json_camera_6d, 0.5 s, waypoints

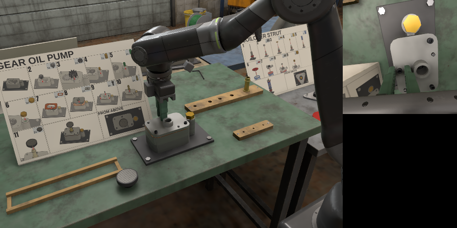R -28 1 874, 3 84 54, 39 49 -78, 17. Camera 1401, -3 -84 -54
{"arm": {"position": [-0.028, 0.001, 0.874], "rotation": [0.922, -0.235, 0.308, 0.386, 0.486, -0.784], "gripper": 0.017}}

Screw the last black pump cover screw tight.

{"arm": {"position": [-0.028, 0.002, 0.874], "rotation": [-0.023, -0.540, 0.842, 0.999, -0.040, 0.002], "gripper": 0.017}}
